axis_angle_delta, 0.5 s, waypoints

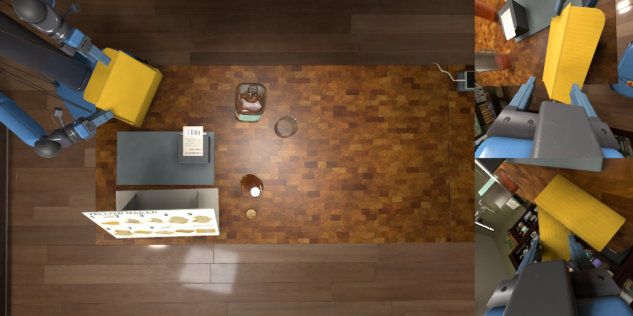R 497 -99 121, 40 83 -38, -65 -3 -76, 56. L 442 59 225, 53 -9 -84, -85 -4 -53, 71. Base. Camera 1002 -57 1175, 0 2 -100, 90 44 1

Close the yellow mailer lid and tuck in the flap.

right position: 0.0 0.0 0.0; rotation: 0.23 0.96 -0.14 0.1; gripper: 5.6
left position: 0.2 -3.3 -2.0; rotation: 0.59 0.70 0.40 1.0
base: 0.0 0.0 0.0
